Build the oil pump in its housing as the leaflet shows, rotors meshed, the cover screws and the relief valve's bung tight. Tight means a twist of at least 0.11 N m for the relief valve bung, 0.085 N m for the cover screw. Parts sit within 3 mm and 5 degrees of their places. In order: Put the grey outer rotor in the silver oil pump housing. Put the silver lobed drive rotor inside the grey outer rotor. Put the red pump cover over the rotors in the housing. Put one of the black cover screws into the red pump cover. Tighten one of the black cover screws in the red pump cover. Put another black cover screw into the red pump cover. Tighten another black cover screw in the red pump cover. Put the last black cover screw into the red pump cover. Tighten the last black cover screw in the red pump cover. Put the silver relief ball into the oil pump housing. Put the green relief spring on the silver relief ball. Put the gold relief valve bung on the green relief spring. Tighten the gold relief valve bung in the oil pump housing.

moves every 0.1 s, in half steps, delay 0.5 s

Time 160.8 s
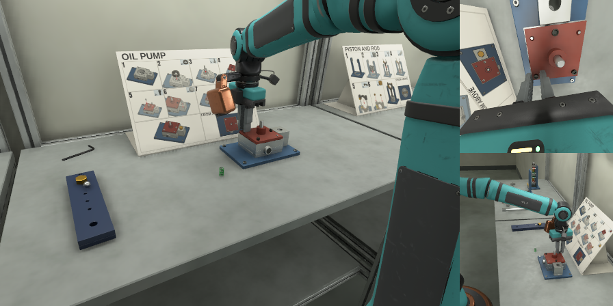C526 R515574443500600500574500433016

hold
R499498496
hold
hold
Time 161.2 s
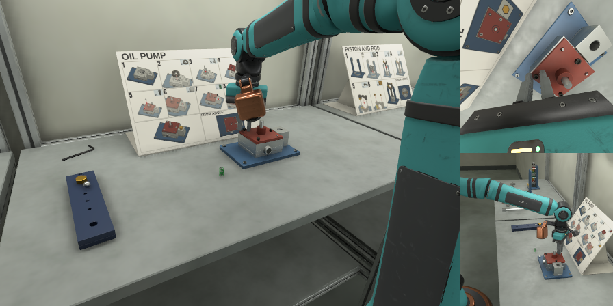C526 R515574443500600500600500502016

hold
R501496497500546500484
R501496497500592500500
R499498498500628500500
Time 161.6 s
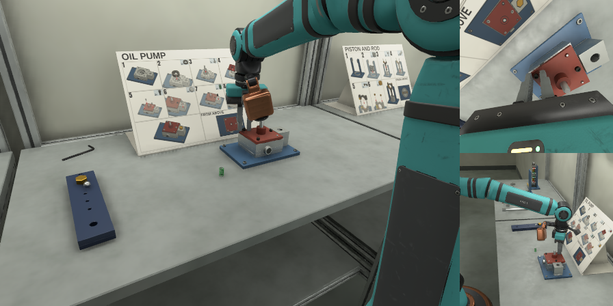C526 R515574443501600500600500508016

R499498498502636499500
R499498498502636499500
R501498497502636499500
R501498497501636502500
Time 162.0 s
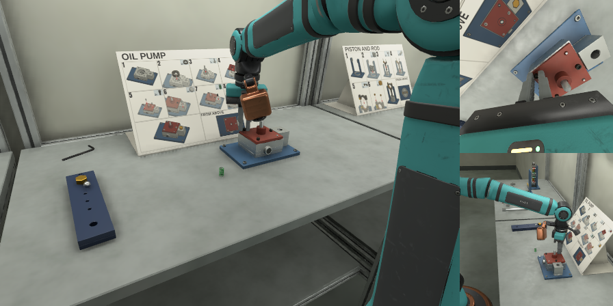C526 R515574443501600499599499485009

R501498497501638502500
R501498497500638500500
R501498497502638499500
R501498496501636497500
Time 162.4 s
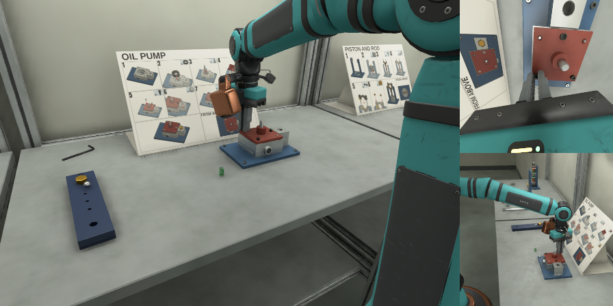C526 R515574443501600500556499417009

R501498496502636499500
R501498496500636500500
R501498496500638500500
R501498496499638498500
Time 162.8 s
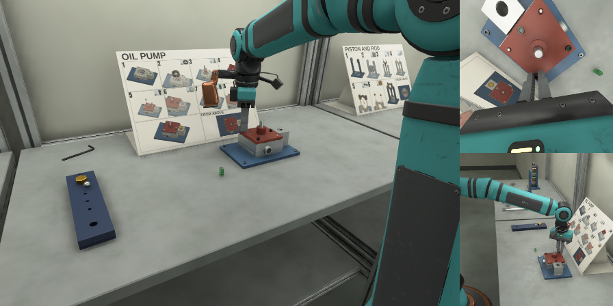C526 R515574443500600499476499403009

R501498496499636498500
R501498496499636498500
R500498494500636500500
R500498494500638500500
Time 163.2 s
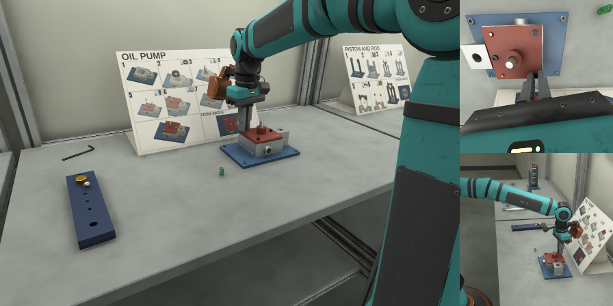C526 R515574444500600500412500452009

R500498494499638498500
R498498494499636498500
R498498494497636499500
R499498496500636500500
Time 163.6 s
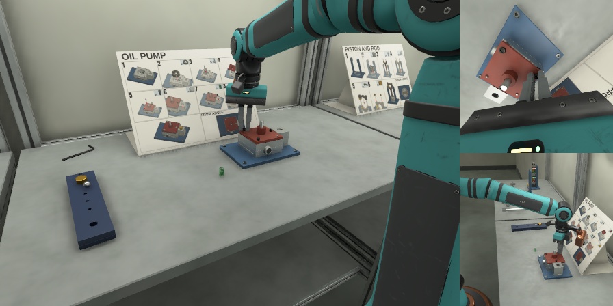C526 R515574444500600500405500532009

R499498496498638501500
R499498496500636500500
R499498496500636500500
R499498496500636500500
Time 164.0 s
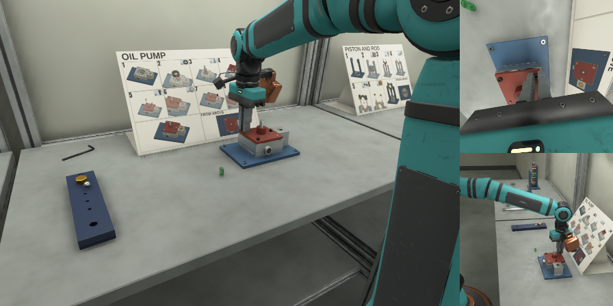C526 R515574443500600500460500592009

R499498496500630500500
R499498496498592501500
R499498496499540503510
R499498498499468503507
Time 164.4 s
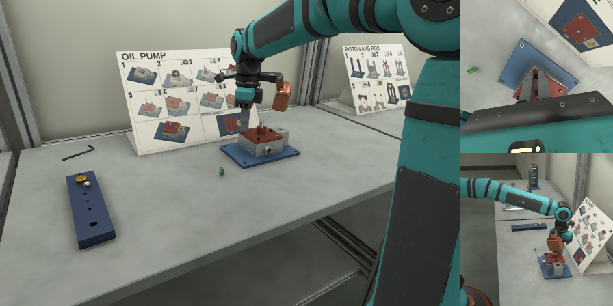C526 R515574443501600500541500591009

R499498498501412502500
R499498498500376500500
R499496496500364500500
R499496496500362500500
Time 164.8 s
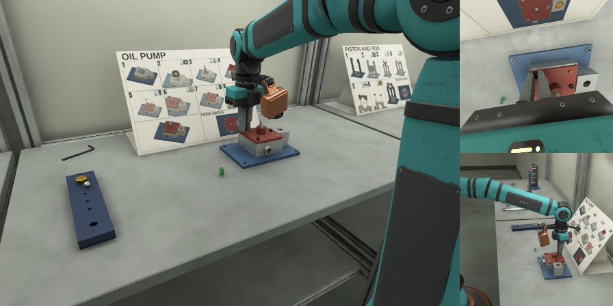C526 R515574443501600500585500552009

R501496497500362500500
R501496497501362502500
R501498497501364502500
R499496498501364502500
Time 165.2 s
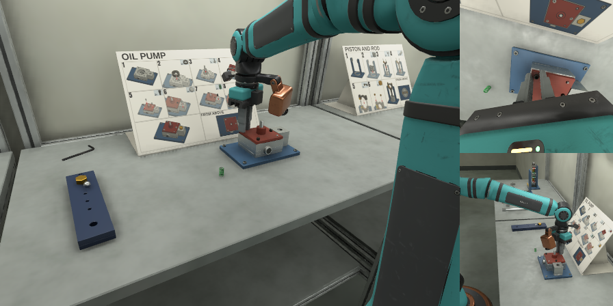C526 R515574443500600499539501592016

R499498498502364499500
R499496498503362501500
R501496497501362502500
R501496497501362502500
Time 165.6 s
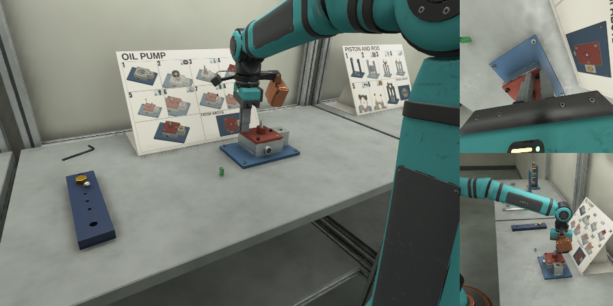C526 R515574443500600499458501591016

R501498497500364500500
R499498496500364500500
R501496496500364500500
R501496497501362502500
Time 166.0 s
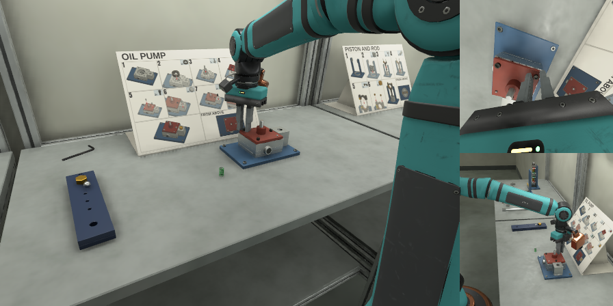C526 R515574443500600499405500530016

R501496497501362502500
R499498498500364500500
R499498498500364500500
R499498498498364501500
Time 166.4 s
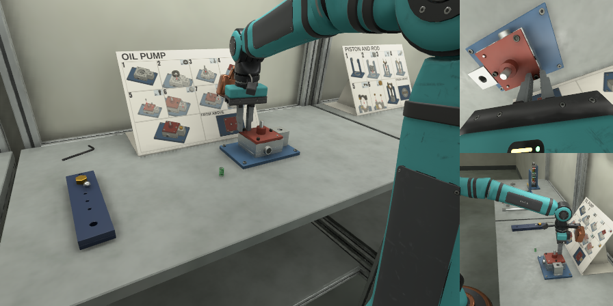C526 R515574443501600499414500450016

R501496497498362501500
R501496497498362501500
R501496497500364500500
R499498498500364500500
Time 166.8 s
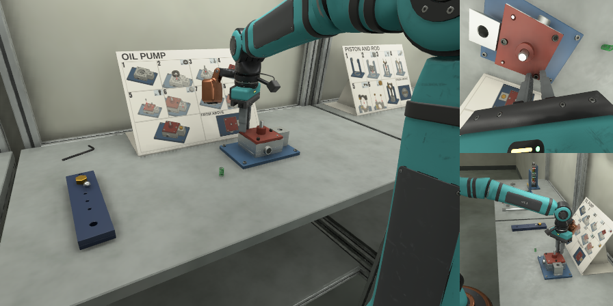C526 R515574443501600500479500402016

R499498498500364500500
R499498498500362500500
R501496497500370500500
R501496497500410500500
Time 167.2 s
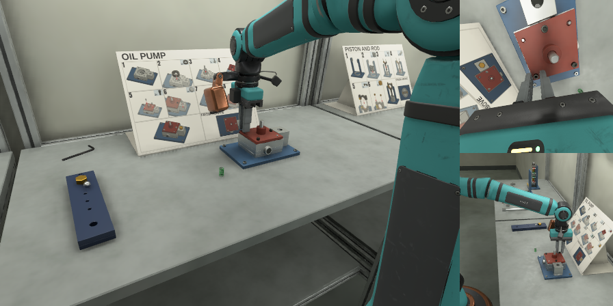C526 R515574443500600500558500419016

R499496496500454500500
hold
R499498498
hold
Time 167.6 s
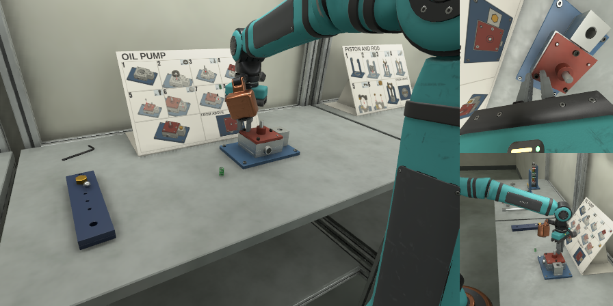C526 R515574443500600500599500488016

R501498497500508500484
R501496497500546500500
R499496496500590500500
R499496496500624500500
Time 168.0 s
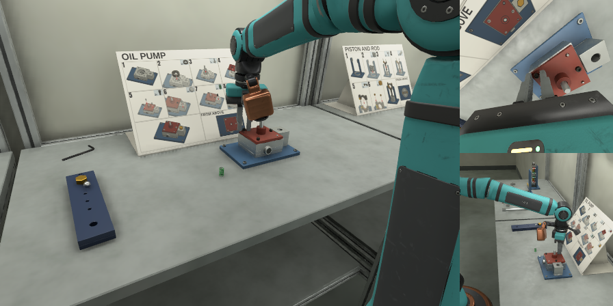C526 R515574443500600500600500508016

R499496496500636500500
R501496496500638500500
R501498496500636500500
R501498496500636500500
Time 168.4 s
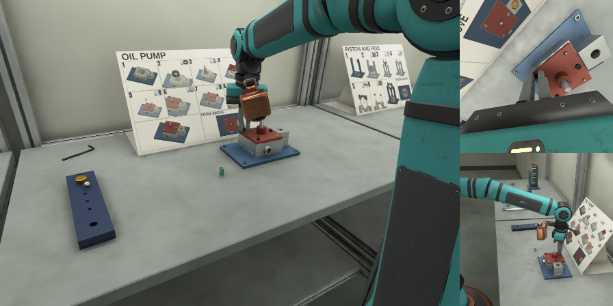C526 R515574443500600500599500485009

R501498496500636500500
R501498496500638500500
R501498496500638500500
R501498496500638500500
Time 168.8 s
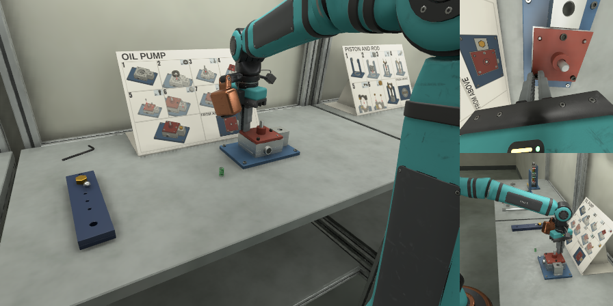C526 R515574443500600500556500417009

R501498496500636500500
R501498496500636500500
R501498496500636500500
R501498496500638500500
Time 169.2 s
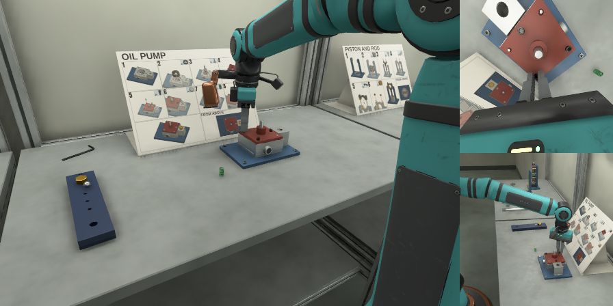C526 R515574443500600500476500403009

R501498496499638498500
R501498496499636498500
R501498496499636498500
R499498496500636500500
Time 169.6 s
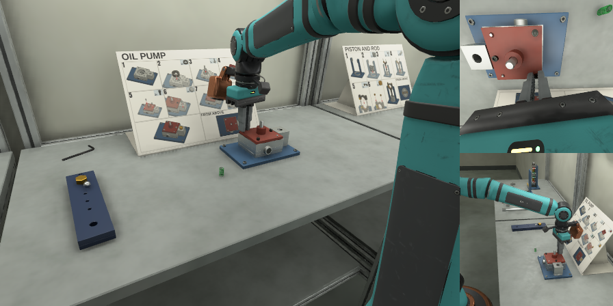C526 R515574443500600500412500452009

R499498496500638500500
R499498496499636498500
R499498496499636498500
R499498496498636501500
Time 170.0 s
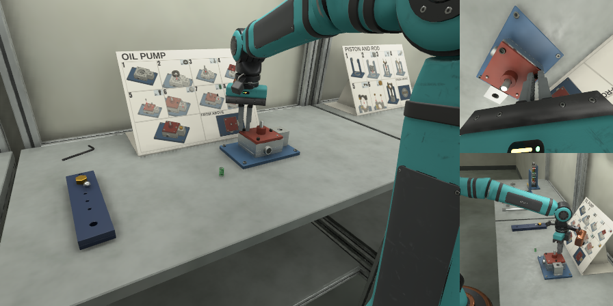C526 R515574443500600500405500532009

R499498496500638500500
R499498496500638500500
R499498496500636500500
R499498496498636501500
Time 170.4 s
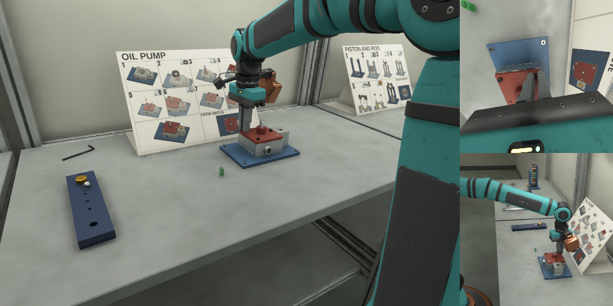C526 R515574443500600500460500592009

R499498496498630501500
R499498496498592501500
R499498496501540502510
R499498496501468502506
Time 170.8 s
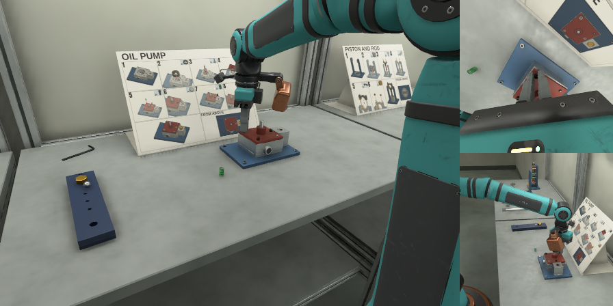C526 R515574443501600500541499591009

R501498497500412500500
R501498497498376501500
R501498497500364500500
R499496498500362500500
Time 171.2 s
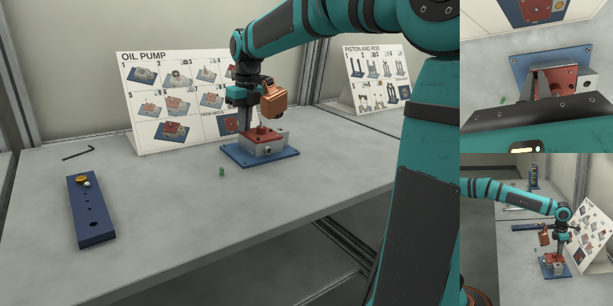C526 R515574443501600500585500552019

R499496498500362500500
R499496498500362500500
R501498497501362502500
R501496496501364502500
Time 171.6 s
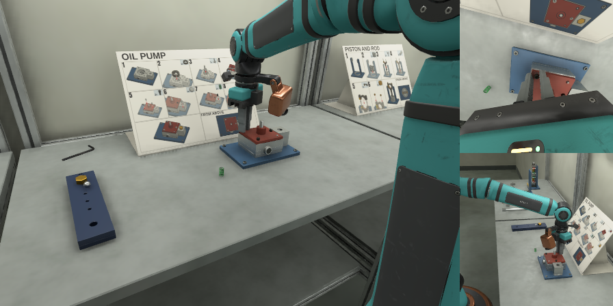C526 R515574443500600499539501592015

R501496496501364502500
R499496498502364499500
R499498498503362501500
R501498497501362502500
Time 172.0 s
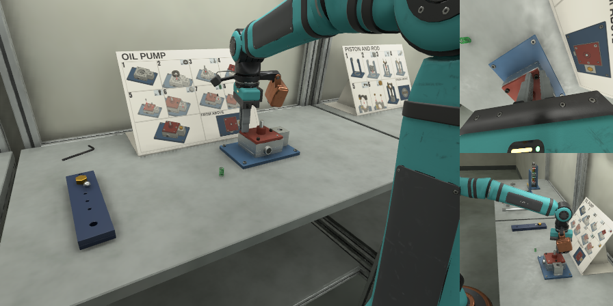C526 R515574443500600499458501591015

R501498497501362502500
R501498497500364500500
R499496498500364500500
R499496498500364500500
